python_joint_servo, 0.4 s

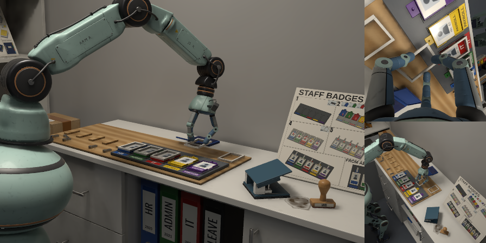R joints 22 46 75 -4 68 -140, 472 -232 79, -30 0 -95, -48 87 15, 45, tips 0 -33 146, 19 11 144, -29 21 146. Torso joints 281. Base. Camera -708 -1054 477, 78 58 -23, 60 -80 2
arm.servo_j([0.388, 0.802, 1.313, -0.077, 1.191, -2.449])
arm.gripper.move(0.045)
arm.move_thumb(0.000, -0.033, 0.146)
arm.move_index(0.019, 0.011, 0.144)
arm.move_middle(-0.029, 0.021, 0.146)
torso.move(0.281)
base.move(0.000, 0.000, 0.000)

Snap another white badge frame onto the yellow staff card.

arm.servo_j([0.481, 0.646, 1.660, -0.112, 1.003, -2.491])
arm.gripper.move(0.030)
arm.move_thumb(0.000, -0.026, 0.144)
arm.move_index(0.019, 0.011, 0.143)
arm.move_middle(-0.021, 0.012, 0.144)
